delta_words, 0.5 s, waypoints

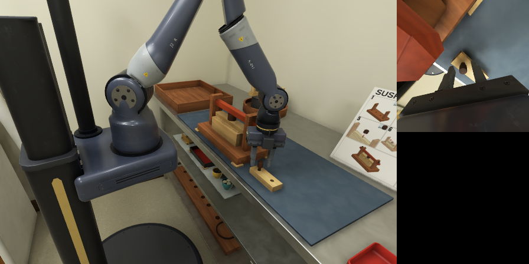R 214 414 597, 0 100 0, 100 0 -6, 40. Base. Camera 471, 1 46 89, 100 -2 0

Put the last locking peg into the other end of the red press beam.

R up 1 away 1 tipaway 0 close 40 B500500500
